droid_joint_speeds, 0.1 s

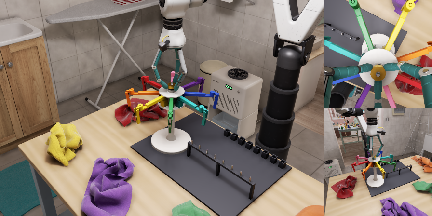R joints 115 38 -122 110 104 -70 163, 556 -162 248, 0 0 -100, -16 -99 0, 24, tips 0 -18 199, 16 9 199, -16 9 199. Torso joints 487. Base. Camera 1308 514 803, -61 -58 -54, -69 72 0

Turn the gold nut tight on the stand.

[-0.01, -0.01, 0.00, 0.04, -0.10, 0.00, -0.16, 0.85, 0.000, 0.000, 0.000, 0.003, 0.011, 0.001, -0.002, 0.011, 0.001, 0.000, 0.000, 0.000, 0.00]
